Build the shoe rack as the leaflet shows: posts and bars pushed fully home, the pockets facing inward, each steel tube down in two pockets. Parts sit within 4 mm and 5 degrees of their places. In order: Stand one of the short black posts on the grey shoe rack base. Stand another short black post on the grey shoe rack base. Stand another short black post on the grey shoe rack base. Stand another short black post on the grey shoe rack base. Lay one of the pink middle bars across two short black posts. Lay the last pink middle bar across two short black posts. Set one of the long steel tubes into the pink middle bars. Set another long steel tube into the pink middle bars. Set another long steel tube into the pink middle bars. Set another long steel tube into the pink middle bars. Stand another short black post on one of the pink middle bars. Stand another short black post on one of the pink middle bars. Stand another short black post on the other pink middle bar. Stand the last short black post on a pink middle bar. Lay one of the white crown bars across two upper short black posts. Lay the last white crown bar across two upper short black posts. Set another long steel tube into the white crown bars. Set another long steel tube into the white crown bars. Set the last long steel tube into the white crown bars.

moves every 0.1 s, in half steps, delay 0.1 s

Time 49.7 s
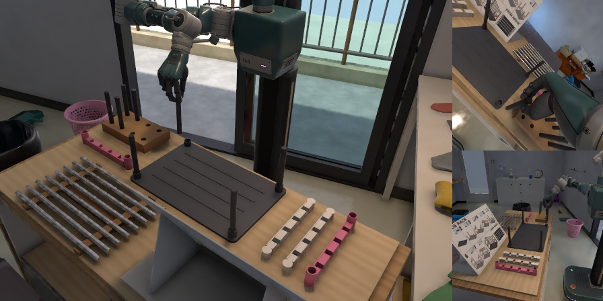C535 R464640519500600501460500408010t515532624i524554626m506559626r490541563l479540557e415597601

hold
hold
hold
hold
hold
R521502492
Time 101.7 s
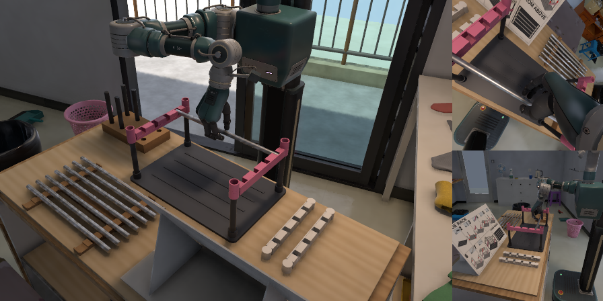C535 R499646478523593529440537429020t515529625i524564626m507564626r490540564l479539558e431595523

R499480494
R497468493
R489464492
R464466479
R439474464
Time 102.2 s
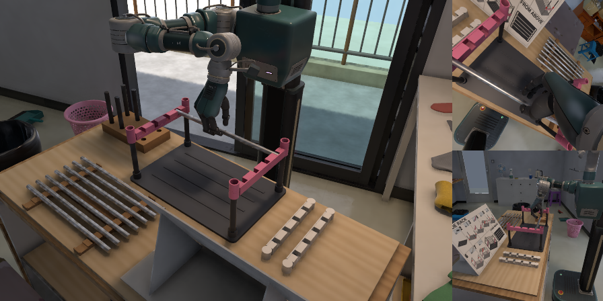C535 R497641477523593529440537429020t515530625i524564626m507564625r490540566l479539560e431592524

R416488453496500502500
R407500448494500505500e476504538
R405514447493500508500e479506534
R406524449489500510500e483510530
R409536452487500510500
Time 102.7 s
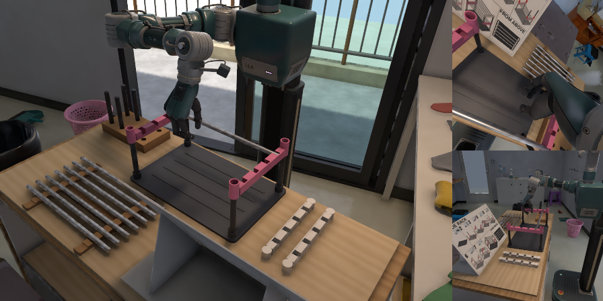C535 R476638466521594527440534428020t515530625i524564626m507564625r490540566l479539560e425592532

R409542457487500510500
R410546458486500509500
R412552459486500509500
R411552460489500510500e492524517
R411550460489500510500
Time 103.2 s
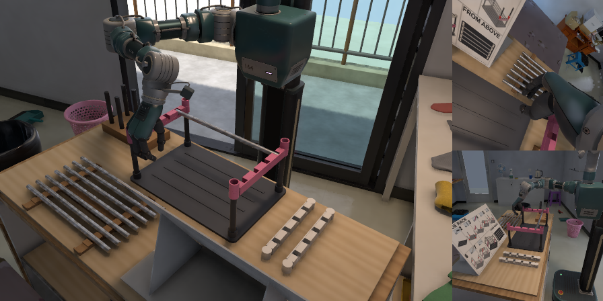C535 R452649454514598517438522425020t515530625i524564626m507564625r490540566l479539560e422599539

R408546459489500510500
R408546459488500508500
R405542458488500508500
R405538458488498508500
R405536458490498507500e508520485
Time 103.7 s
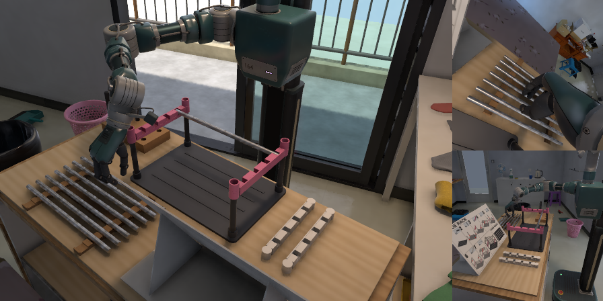C535 R427661444507599509437511423020t515530625i524564626m507564625r490540566l479539560e421605540

R406536456490500507500e513516476
R408534455490502507500
R416532458492500506500
R434526467494500505500
R455520475494500505500
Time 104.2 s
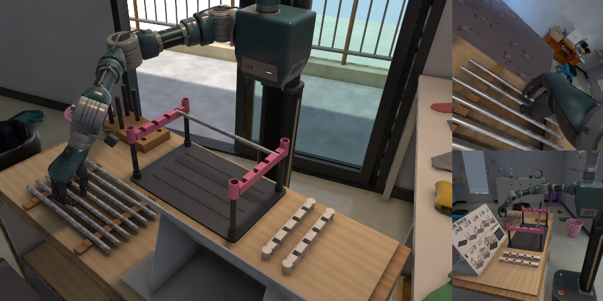C535 R402670433502600503437503423020t515530625i524564626m507564625r490540566l479539560e425610534

R474512483
R489508492
R498502496
hold
hold
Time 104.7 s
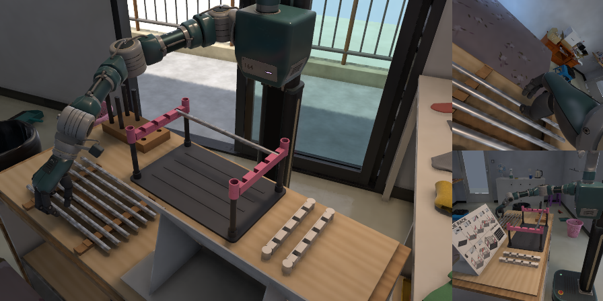C535 R395673429500600500437500422020t515530625i524564626m507564625r490540566l479539560e428613529

hold
hold
hold
R503496501
hold
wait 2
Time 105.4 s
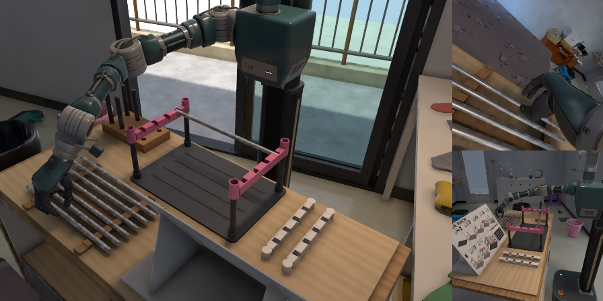C535 R395673429500600500437500422020t515530625i524564626m507564625r490540566l479539560e428612529

R508508503
R508516503
R508524503
R505522502
R505520502
R503516501
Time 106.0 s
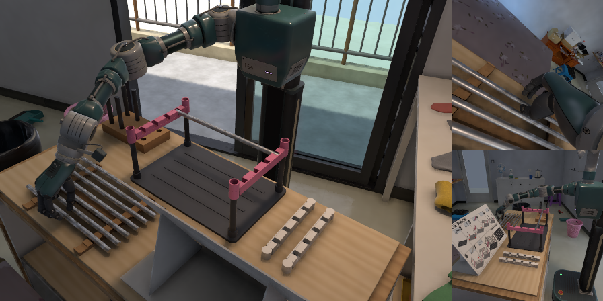C535 R396677430500600500437500422020t515530625i524564626m507564625r490540566l479539560e428615529

R503512501t500500499
R503508501
R503504501
hold
hold
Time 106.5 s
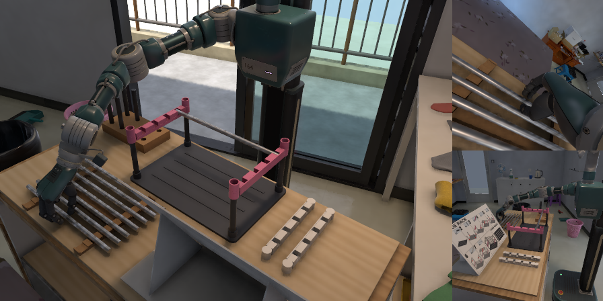C535 R396680429500600500437500422019t515530624i524564626m507564625r490540566l479539560e429616529

hold
Rt500503501i500493500m500496501
R503500501
Rt500504500i500493499m500495500
Rt500506499i500493499m500494499
Rt500501500i500498500m500494500
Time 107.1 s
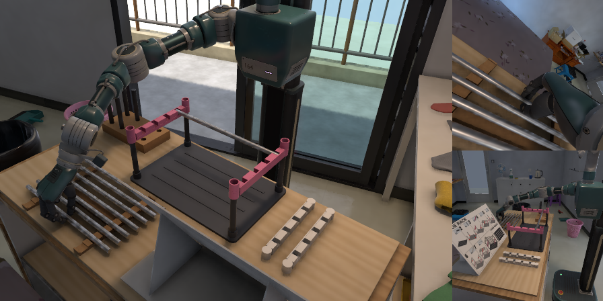C535 R395680429500600500437500422012t515532625i524558626m507560626r490540566l479539560e429616529

Rm500497500
Rt501506498i499496498m499499499r500500499l500500499
Rt501508498r500500498l500500498
Rt501507498i499497499r500500497l501500497
Rr500500497
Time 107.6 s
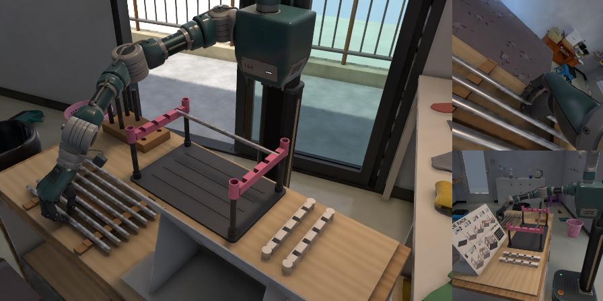C535 R395680429500600500437500422009t515533625i524557626m506558625r490540565l478539559e429616529

Rr500501498l500501498
R504496503
R504480503
R506460504
R524440509e483466517
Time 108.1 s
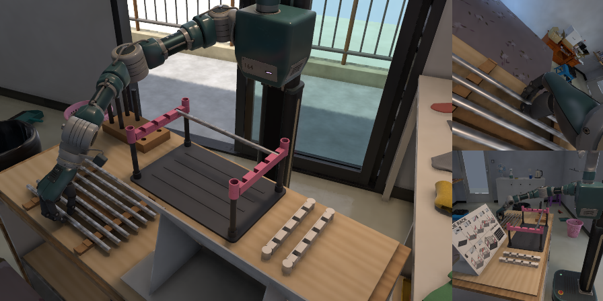C535 R396680430500600500437500422009t515533625i524557626m506558626r490541562l478540556e429616529

R545432521t500505499i499496499m500498499r500501499l501500499
R564426532502500499500
R574424536504500498500
R581422537505500496500
R583424536506498495500
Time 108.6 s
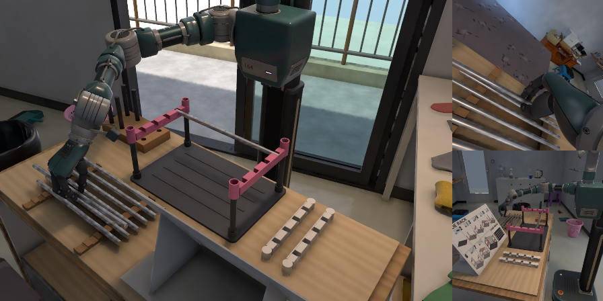C535 R407663435500600500437500423009t514533625i524557626m506558625r490542561l479540555e423607537

R585426535510498493500e493458512
R587428534510500493500e496458506
R588430536510500493500
R590432537510500493500
R592438536510500493500
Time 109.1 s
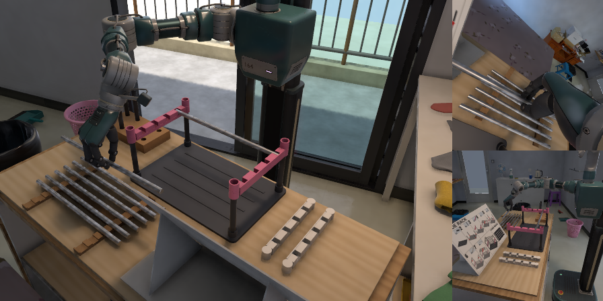C535 R428645444504600506437508423009t514533625i524557626m506558625r490542561l479540555e421597541

R596442535511500490500e507468488
R601452537513500490500e511468481
R606462537513500490500e515470475
R610478537513500490500
R610492537513500490500
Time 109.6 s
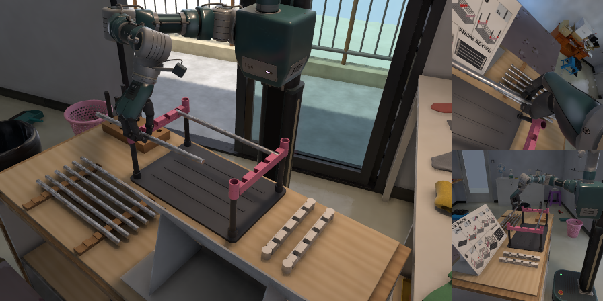C535 R452632454512598515438519424009t514533625i524557626m506558625r490542561l479540555e423589539

R609506539513498490500
R606514543513500490500
R603522545514500491500
R596522541512500492500e518504467
R578518534508500494500
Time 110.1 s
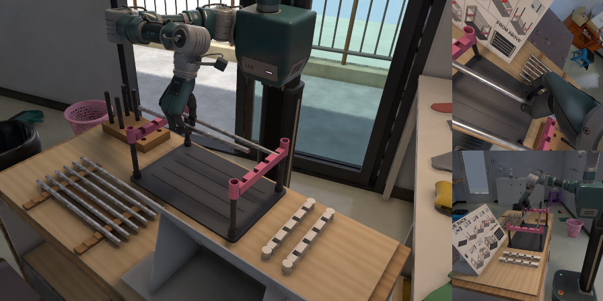C535 R479633464520595524440531427009t514533625i524557626m506558625r490542561l479540555e427589530

R554512526505500496500
R532508516
R519504509
R510500502502500499500
hold
